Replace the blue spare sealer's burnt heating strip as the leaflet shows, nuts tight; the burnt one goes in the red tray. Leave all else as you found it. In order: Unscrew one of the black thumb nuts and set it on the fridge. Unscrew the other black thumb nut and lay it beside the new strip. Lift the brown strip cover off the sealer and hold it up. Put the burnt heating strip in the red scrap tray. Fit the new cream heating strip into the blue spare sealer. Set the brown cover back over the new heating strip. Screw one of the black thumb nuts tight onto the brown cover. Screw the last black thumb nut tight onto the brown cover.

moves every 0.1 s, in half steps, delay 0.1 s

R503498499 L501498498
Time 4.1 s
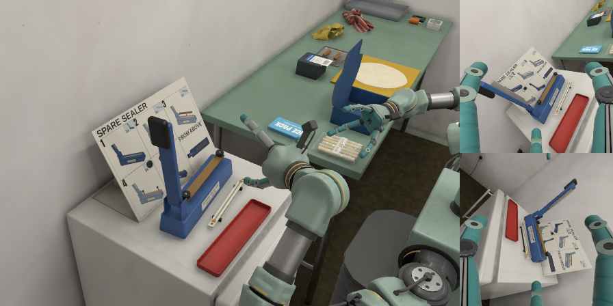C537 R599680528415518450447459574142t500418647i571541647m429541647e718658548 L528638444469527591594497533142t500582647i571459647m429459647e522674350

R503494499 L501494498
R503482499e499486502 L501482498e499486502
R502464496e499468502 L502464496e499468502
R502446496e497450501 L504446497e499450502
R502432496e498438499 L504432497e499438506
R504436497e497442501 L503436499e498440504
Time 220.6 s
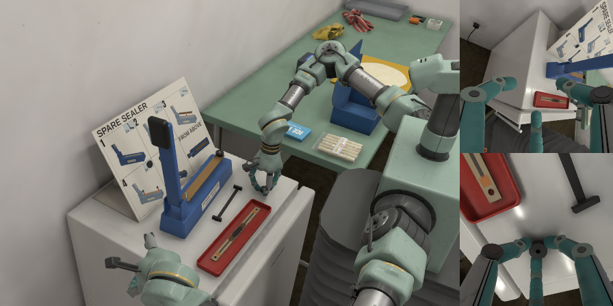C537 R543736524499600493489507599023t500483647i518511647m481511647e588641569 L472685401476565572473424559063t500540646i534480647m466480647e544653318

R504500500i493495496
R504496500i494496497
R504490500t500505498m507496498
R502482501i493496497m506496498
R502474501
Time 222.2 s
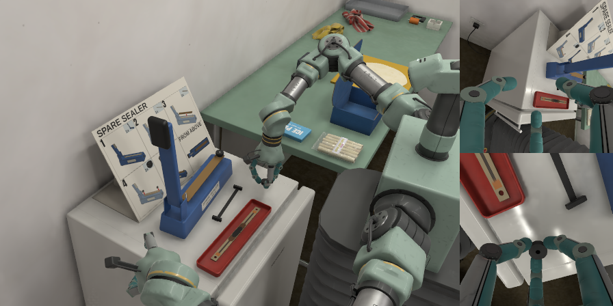C537 R543725524499600496490503599022t500484646i517510646m482510646e589630567 L472685401476565572473424559063t500540646i534480647m466480647e544653318

R479388447505504498500
R462412415
R436444401
R412466403498502499500
R387482424497510501500
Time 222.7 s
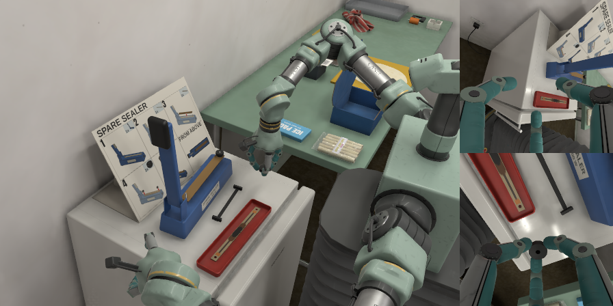C537 R536707512500600500492500600022t500484646i517510646m482510646e580620556 L472685401476565572473424559063t500540646i534480647m466480647e544653318

R370490447496516503500
R360496464496520503500
R355496473496522503500
R354498475495522502500
R356498471495522504500
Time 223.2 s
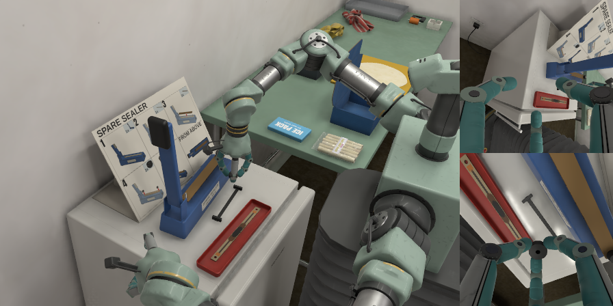C537 R509706503500600498503502600022t500484646i517510646m482510646e564626540 L472685401476565572473424559063t500540646i534480647m466480647e544653318

R366500461494518503500
R384502450493514505500
R411506446
R436512451494504506500
R461518467
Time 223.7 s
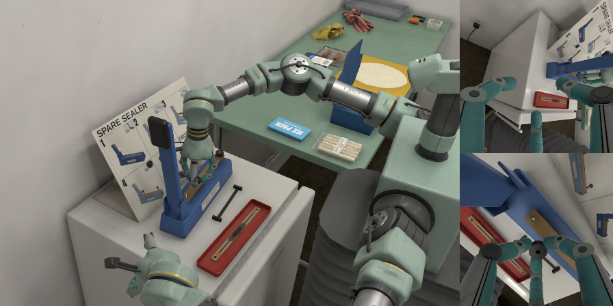C537 R485707494499600494513506599022t500484646i517510646m482510646e552636520 L472685401476565572473424559063t500540646i534480647m466480647e544652318

R482522483
R495518493
hold
hold
hold
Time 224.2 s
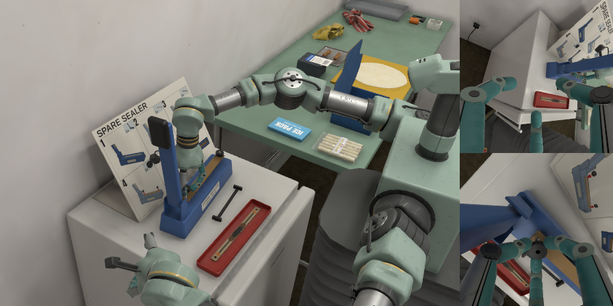C537 R481710491497600493514507599022t500484646i517510646m482510646e550640517 L472685401476565572473424559063t500540646i534480647m466480647e544652318

hold
hold
Rm507496496
R505496503
hold
hold
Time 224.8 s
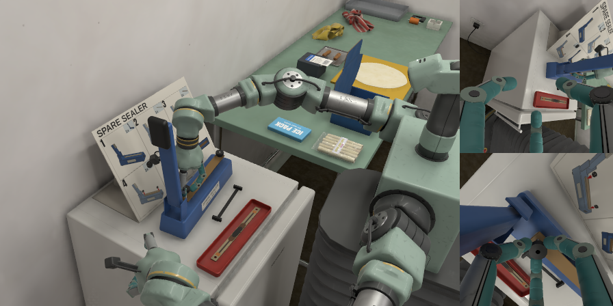C537 R481710491497600493514507599022t500484646i517510646m482510646e550640517 L472685401476565572473424559063t500540646i534480647m466480647e544652318

R506498501
R506498501
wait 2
R504498500
R504500500
R505502498
R505504498
R504504500
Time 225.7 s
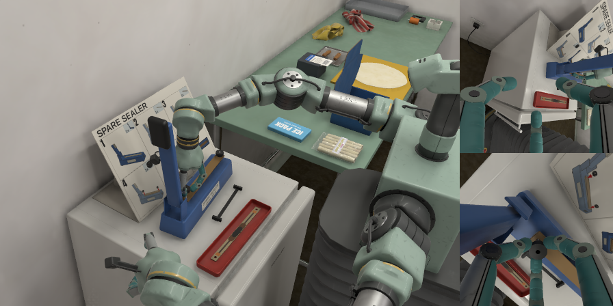C537 R481711491497600493514507599022t500484646i517510646m482510646e550640517 L472685401476565572473424559063t500540646i534480647m466480647e544652318

R506506501
R506506501
R506506501
R504504500
hold
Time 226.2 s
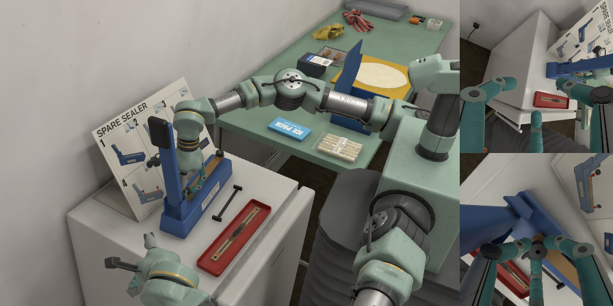C537 R482713491497600493514507599022t500484646i517510646m482510646e550641517 L472685401476565572473424559063t500540646i534480647m466480647e544652318

hold
hold
R504500502t500507497i492495496m508495497
R504502502t500508496i490493495m510494496
R504504502
R506506501m511494495
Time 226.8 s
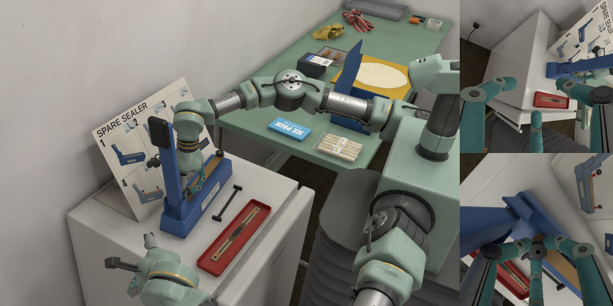C537 R481713491497600493514507599021t500484646i517510646m482510646e550641517 L472685401476565572473424559063t500540646i534480647m466480647e544652318

R507508504
R506510506500506500500
R505508507499542497500i489494495
R504504505498582495500
R504502505498618492500
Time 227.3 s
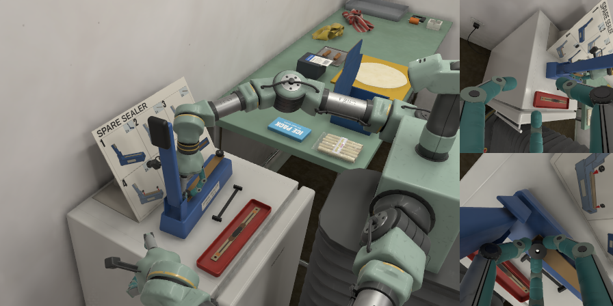C537 R482715491497600493523507597021t500483646i517509646m483510646e550642517 L472685401476565572473424559063t500540646i534480647m466480647e544652318

R504502505496634491500t500509496m509495496
R504502505495642488500
R505500503495644488500i489497496
R507500504497644489500
R508500502497644489500
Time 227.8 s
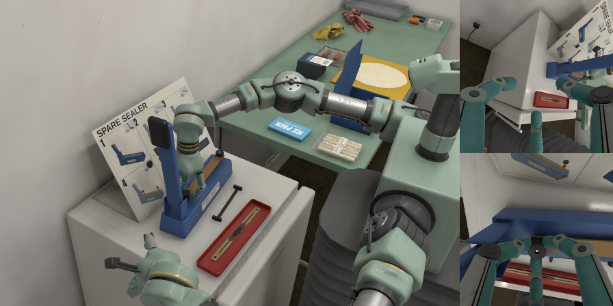C537 R481715492497600493589506545021t500483646i517509646m483510646e550642517 L472685401476565572473424559063t500540646i534480647m466480647e544653318

R508500502497644489500
R508500502497644489500e498502487
R507500499494644490500e496498486
R507500499494644490500i490496496m510494495
R507500499494644490500
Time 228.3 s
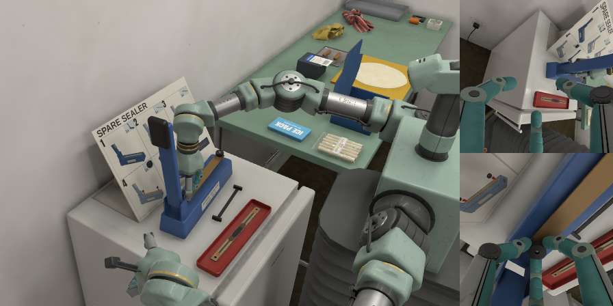C537 R481715492497600493593500462021t500483646i517509646m482510646e550641517 L472685401476565572473424559063t500540646i534480647m466480647e544652318

R507500499495644488500
R505500498495644488500
R505500498497644489500
R505500498496644491500
R505500498496644491500
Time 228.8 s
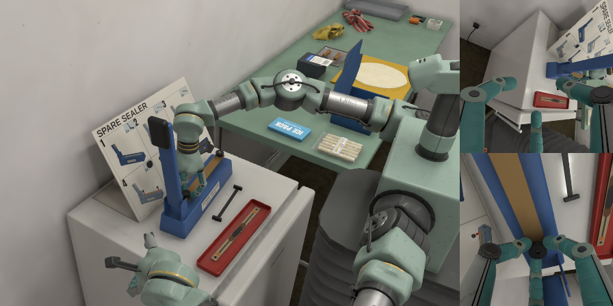C537 R482715492497600493522494403021t500484646i517509646m482510646e550640516 L472685401476565572473424559063t500540646i534480647m466480647e544653318

R504500497494644490500
R504500497496636491500
R504500497497600494500
R503500499497560496500
R501500498
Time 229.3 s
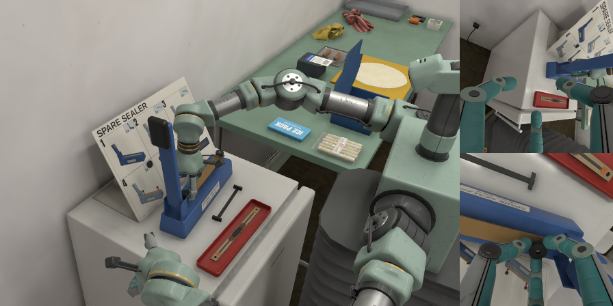C537 R482715492497600494437494423021t500484646i517509646m483510646e550640515 L472685401476565572473424559063t500540646i534480647m466480647e544653318

hold
hold
hold
R503498499496498503500t500507498i492496497m507495497
R503494499491498504500t500502499i497499499m502498499
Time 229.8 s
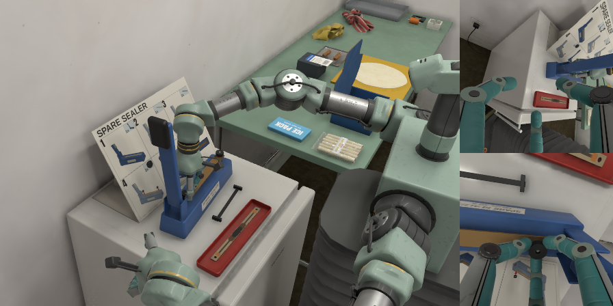C537 R482715492498600493428494431021t500484646i517509646m483509646e550640515 L472685401476565572473424559063t500540646i534480647m466480647e544653318

R504488502482498508500t500499500i501500500m499500500
R505484503474492513500t500498500i502501500m498501500
R505484503481458517500t500497500i503502500m498502500
R505486503490418522500t500497500i504503500m497503500
R504490500503384524500t500498499i502502500m498501500
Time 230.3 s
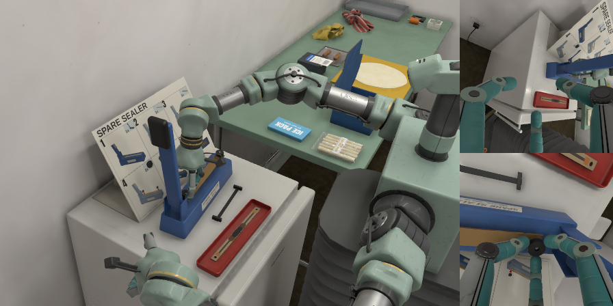C537 R482714492492598482436482425027t500480647i520510647m480511646e552639523 L472685401476565572473424559063t500540646i534480647m466480647e544653318

R504494500508368527500m500501500
R503496499511362529500t500498500m500501500
R504498502511362529500t500497500
R504498502511360529500t500497501
R505498503512360527500m499500500
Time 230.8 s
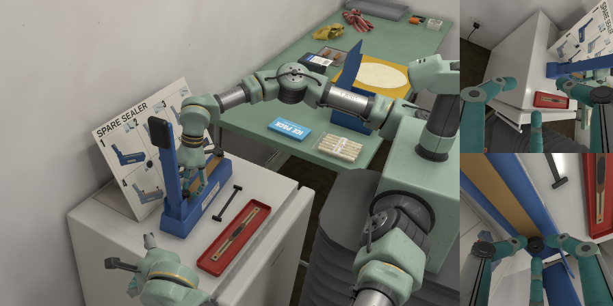C537 R482713492491598480519482403032t500476646i521512647m479512646e553640526 L472685401476565572473424559063t500540646i534480647m466480647e544653318

R504498502512360527500i500501500
R504498500511360529500
R504498500511360529500
R504496500511360529500
R504496502511360529500
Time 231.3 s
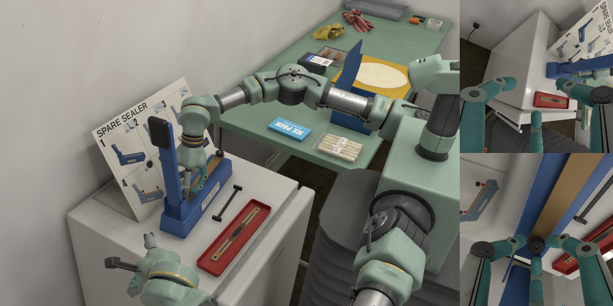C537 R482713492492598480594501466034t500475647i521513647m478512646e553642526 L472685401476565572473424559063t500540646i534480647m466480647e544653318

R504496502511360529500
R504498502511360529500
R504498500511360529500
R504498500511360529500
R504498500511360529500
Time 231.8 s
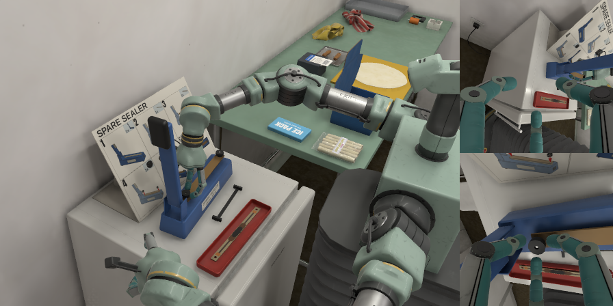C537 R482713492491598480581518555034t500475647i521513647m478512646e553643527 L472685401476565572473424559063t500540646i534480647m466480647e544653318

R504498500511360529500
R504498500513366526500
R503504499521400512500
R502508496530440499500
R502508496529474493500
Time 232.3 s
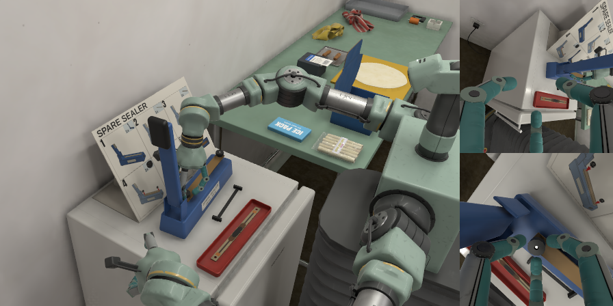C537 R482714492493598483519518596034t500475647i521513647m478512646e553643526 L472685401476565572473424559063t500540646i534480647m466480647e544653318

R502504496519492494500
hold
R504498500
Rt500499500
hold
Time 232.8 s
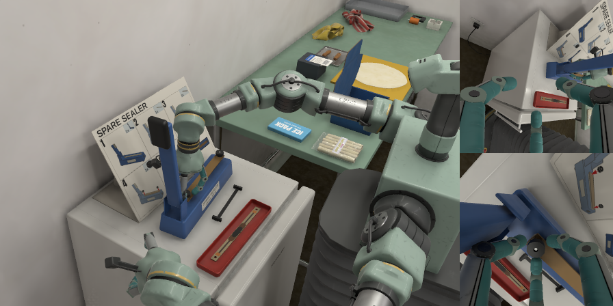C537 R482715492497600493513508599034t500475647i521513647m478512646e550643518 L472685401476565572473424559063t500540646i534480647m466480647e544653318

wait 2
R505500498t500505500i496497500m503498501
R504502497
Rt500505500i496497500m504498500
Rt500505500i495497500m505497500
Rt500505500i498499500m505497500
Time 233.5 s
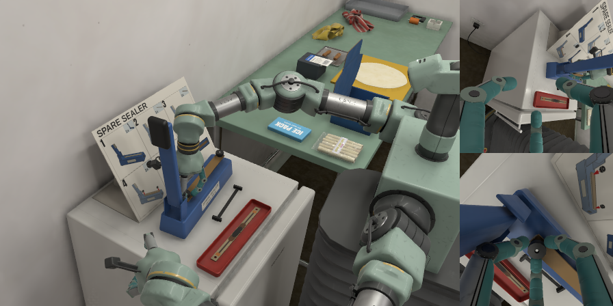C537 R482715491497600493513507599026t500480647i518511647m481511647e550643518 L472685401476565572473424559063t500540646i534480647m466480647e544653318

R505498503500508500500t500501499m502499499
R506498501499542497500t500504498i494496497m506497497
R504498502498584495500t500507496i490494494m509495494
R504498502496618491500i489494494m509494495
R504496500496634491500t500508497i489496495
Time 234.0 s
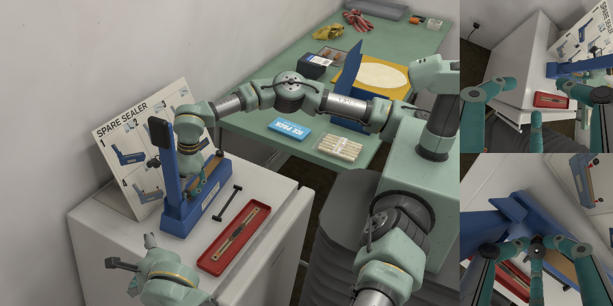C537 R482715492497600493529507595022t500482647i517509647m484510646e550643518 L472685401476565572473424559063t500540646i534480647m466480647e544653318

R504496500496640491500t500509496i488496495m509494495
R504496500497642489500
R504496500496644491500
R506496501496644491500m510493495
R506496501496644491500
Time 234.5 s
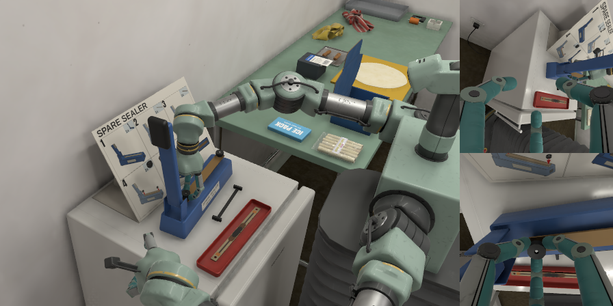C537 R481715492497600493596505526021t500482646i517509646m484510646e550643518 L472685401476565572473424559063t500540646i534480647m466480647e544653318

R506496501496642491500
R505496498494644490500
R505496498494644490500
R505496498494644490500
R505496498496642491500e494500485
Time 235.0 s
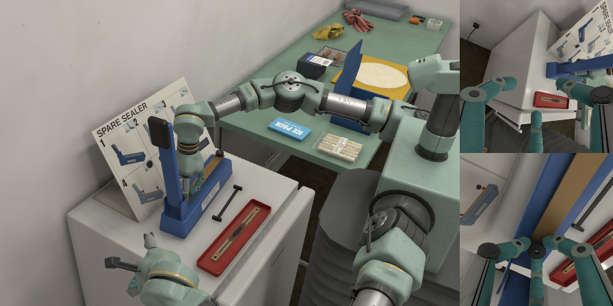C537 R482715492497600493578498437021t500482646i517509646m483510647e550643518 L472685401476565572473424559063t500540646i534480647m466480647e544652318

R505496498497642489500
R505496498496642491500
R505496498496644491500
R505496498496644491500
R504496497494644490500
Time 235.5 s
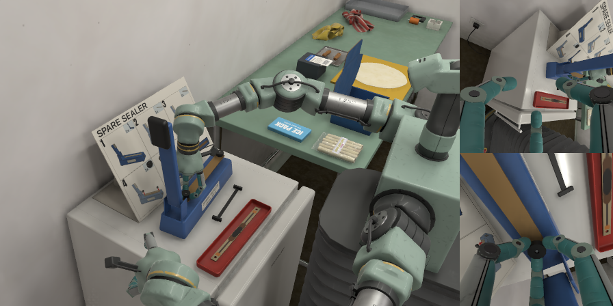C537 R482715492497600494494494400021t500482646i517509646m484510647e550642517 L472685401476565572473424559063t500540646i534480647m466480647e544652318

R503496499494636490500
R503496499497602494500
hold
Rm509492495
hold
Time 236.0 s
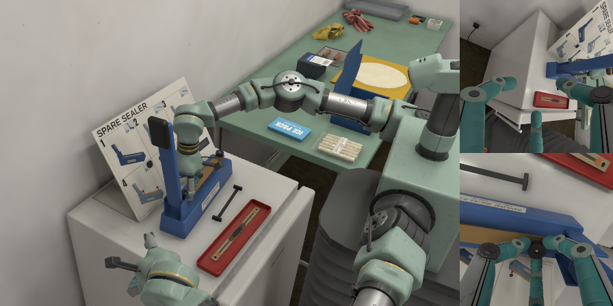C537 R482715492498600494430494429021t500482646i517509647m484509647e550642516 L472685401476565572473424559063t500540646i534480647m466480647e544652318

hold
R504496500
hold
hold
hold
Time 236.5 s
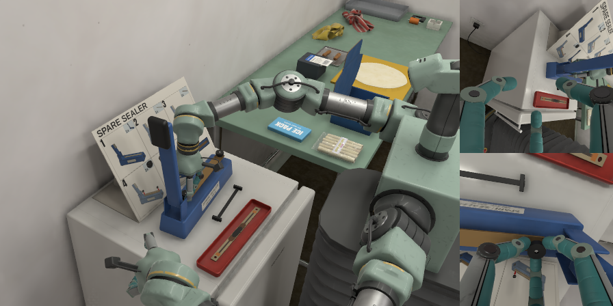C537 R482715492498600494429494430021t500482646i516509646m483509647e550641516 L472685401476565572473424559063t500540646i534480647m466480647e544652318

R504494500496500503500t500506497i491497496m508495496
R504490502491500504500t500502499i497499499m503498499
R505486503482500508500t500499500i501500500m499500500
R504482505474492513500t500498500i502501500m498501500
R506484506480458516500t500498500i503502500m497502500
R507490504491418520500t500497500i504502500m497502500
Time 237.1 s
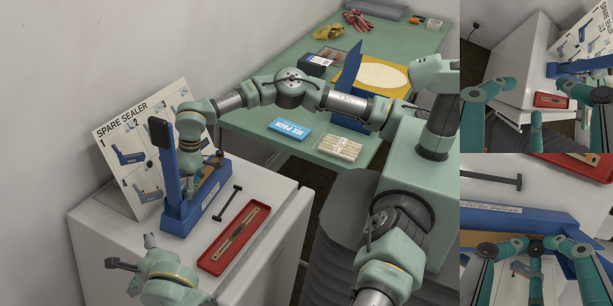C537 R482714492493599485430485430026t500479647i518510647m481509647e552641524 L472685401476565572473424559063t500540646i534480647m466480647e544652318

R505494503503384524500t500496500i504502500m497503500
R504496500508368527500t500497500
R502498501512362527500
R504498502512362527500
R504498500512360527500
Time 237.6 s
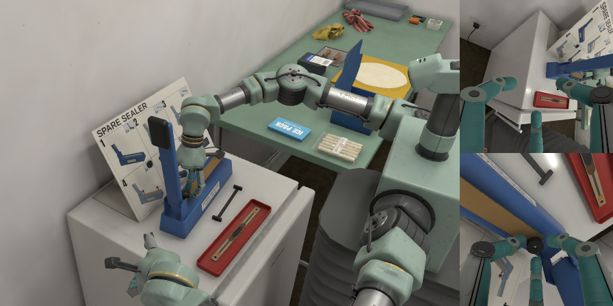C537 R482713492492598481500481402034t500475647i522512647m478512647e553642526 L472685401476565572473424559063t500540646i534480647m466480647e544652318

R504498500511360529500
R504498502511360529500
R504498502511360529500
R504496500512360527500
R504496500512360527500
